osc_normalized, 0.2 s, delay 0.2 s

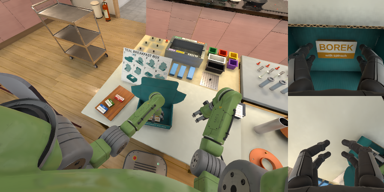R 432 -279 940, 0 9 -100, -51 85 8, 30, tips 18 -23 147, 18 23 146, -18 23 146, -18 -23 146. L 428 11 815, 0 0 -100, -2 100 0, 121, tips 18 69 147, 18 -68 147, -18 -68 147, -18 69 146. Base. Camera 100 14 1617, 52 11 -85, 21 -98 0

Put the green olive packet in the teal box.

[0.000, 0.000, 0.000, 0.000, 0.000, 0.000, 0.53, 0.000, 0.000, 0.000, 0.000, 0.000, 0.000, 0.000, 0.000, 0.000, 0.000, 0.000, 0.000, 0.004, 0.000, 0.010, 0.000, 0.000, 0.000, -0.94, 0.000, 0.000, 0.000, 0.000, 0.000, 0.000, 0.000, 0.000, 0.000, 0.000, 0.000, 0.000, 0.000, 0.000, 0.000]
